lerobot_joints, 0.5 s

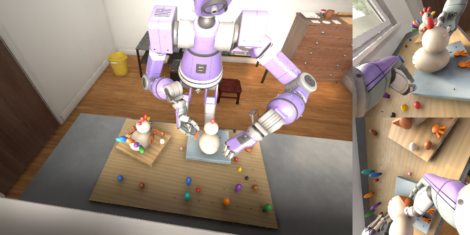R joints 16 20 -30 139 14 -75 151, 377 1 85, 51 83 -21, 19 -34 -92, 17, tips 15 22 124, 15 64 126, 7 44 67, -10 41 59. L joints 58 57 -46 110 79 -53 -23, 456 153 63, 0 -10 -99, -50 86 -9, 0, tips 15 -36 124, 16 -58 126, 6 -44 74, -10 -40 66. Torso joints 435. Base. Camera 911 -11 728, -69 -10 -72, -14 99 0
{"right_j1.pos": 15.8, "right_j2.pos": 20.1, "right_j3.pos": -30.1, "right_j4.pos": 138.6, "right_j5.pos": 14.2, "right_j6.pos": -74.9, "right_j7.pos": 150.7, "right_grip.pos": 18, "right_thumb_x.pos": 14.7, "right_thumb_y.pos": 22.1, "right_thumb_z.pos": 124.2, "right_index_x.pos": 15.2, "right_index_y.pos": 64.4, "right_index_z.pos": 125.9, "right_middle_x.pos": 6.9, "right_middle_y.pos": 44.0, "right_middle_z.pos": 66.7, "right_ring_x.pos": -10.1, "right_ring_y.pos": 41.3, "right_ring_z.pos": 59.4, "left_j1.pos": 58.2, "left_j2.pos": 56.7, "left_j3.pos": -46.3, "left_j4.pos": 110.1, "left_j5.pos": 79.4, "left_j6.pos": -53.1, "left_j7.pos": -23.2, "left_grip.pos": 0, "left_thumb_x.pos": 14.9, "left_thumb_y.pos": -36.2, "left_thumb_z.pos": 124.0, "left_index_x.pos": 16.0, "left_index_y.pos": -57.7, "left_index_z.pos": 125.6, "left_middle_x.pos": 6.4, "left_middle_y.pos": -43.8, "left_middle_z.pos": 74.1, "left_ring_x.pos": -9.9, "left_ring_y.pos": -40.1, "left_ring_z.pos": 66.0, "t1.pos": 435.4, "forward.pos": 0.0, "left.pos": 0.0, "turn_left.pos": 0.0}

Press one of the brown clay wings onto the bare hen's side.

{"right_j1.pos": 15.2, "right_j2.pos": 18.9, "right_j3.pos": -30.8, "right_j4.pos": 137.8, "right_j5.pos": 11.9, "right_j6.pos": -74.3, "right_j7.pos": 151.2, "right_grip.pos": 3, "right_thumb_x.pos": 15.0, "right_thumb_y.pos": 27.3, "right_thumb_z.pos": 123.3, "right_index_x.pos": 16.0, "right_index_y.pos": 58.1, "right_index_z.pos": 124.5, "right_middle_x.pos": 6.8, "right_middle_y.pos": 44.1, "right_middle_z.pos": 66.9, "right_ring_x.pos": -10.1, "right_ring_y.pos": 41.2, "right_ring_z.pos": 59.5, "left_j1.pos": 57.6, "left_j2.pos": 56.0, "left_j3.pos": -46.7, "left_j4.pos": 108.8, "left_j5.pos": 79.6, "left_j6.pos": -52.5, "left_j7.pos": -25.0, "left_grip.pos": 0, "left_thumb_x.pos": 14.7, "left_thumb_y.pos": -36.0, "left_thumb_z.pos": 124.0, "left_index_x.pos": 15.9, "left_index_y.pos": -57.9, "left_index_z.pos": 125.6, "left_middle_x.pos": 6.4, "left_middle_y.pos": -43.8, "left_middle_z.pos": 74.3, "left_ring_x.pos": -10.0, "left_ring_y.pos": -40.7, "left_ring_z.pos": 66.3, "t1.pos": 435.4, "forward.pos": 0.0, "left.pos": 0.0, "turn_left.pos": 0.0}
